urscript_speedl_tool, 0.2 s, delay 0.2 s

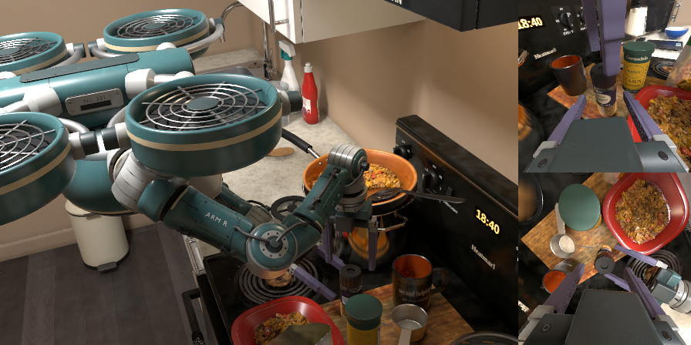R 114 736 892, 1 100 0, -92 1 38, 76. L 94 813 910, 73 38 -57, -61 0 -79, 70. Camera 901, -5 50 86, 100 9 0

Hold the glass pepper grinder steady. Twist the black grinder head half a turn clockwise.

speedl(in_tool([-0.003, 0.000, -0.091, 0.00, 0.00, 0.00]), a=5) # right
rq_move(0) # right
speedl(in_tool([0.000, 0.003, -0.085, 0.00, 0.00, 0.00]), a=5) # left
rq_move(31) # left
